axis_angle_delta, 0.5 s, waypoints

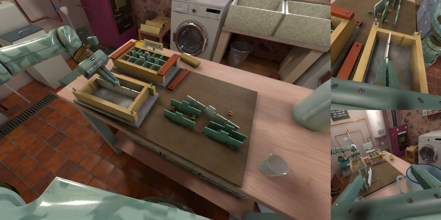R 422 -484 275, 58 80 -13, 81 -59 0, 110. L 508 304 94, -15 -75 -65, -98 20 -1, 2. Base. Camera 155 16 461, 58 13 -81, 22 -97 0

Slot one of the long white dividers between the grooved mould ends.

right position: 0.0 0.0 0.0
left position: -0.1 -0.1 -0.5; rotation: -0.66 0.23 0.72 0.5; gripper: 1.4
base: 0.0 0.0 0.0
